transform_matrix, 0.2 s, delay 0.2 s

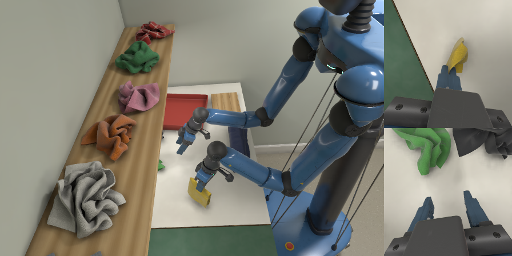R 648 -115 844, 52 5 -85, 9 -100 -1, 60. L 546 159 882, 33 4 -94, -53 -82 -22, 3. Base. Camera 497 844 1855, 6 -73 -68, -100 -1 -8
right matrix: 0.847 0.092 0.524 0.648 0.075 -0.996 0.054 -0.115 0.526 -0.006 -0.850 0.844; gripper: 0.060
left matrix: 0.779 -0.533 0.330 0.546 -0.574 -0.818 0.036 0.159 0.251 -0.218 -0.943 0.882; gripper: 0.003
base: 0.000 0.000 0.000

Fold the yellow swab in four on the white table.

left matrix: 0.599 -0.689 0.409 0.539 -0.769 -0.637 0.054 0.169 0.223 -0.346 -0.911 0.887; gripper: 0.004
